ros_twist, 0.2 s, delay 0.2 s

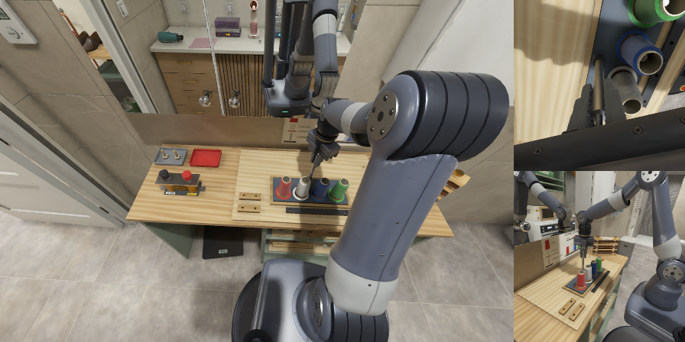R 511 61 163, 0 0 -100, -77 -64 0, 14. Base. Camera 13 171 718, 58 14 -80, 23 -97 0

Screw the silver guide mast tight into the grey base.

twist: {linear: {x: -0.002, y: 0.000, z: -0.001}, angular: {x: 0.00, y: 0.00, z: -2.03}}
gripper: {position: 0.000}
cmd_vel: {linear: {x: 0.000, y: 0.000}, angular: {z: 0.00}}
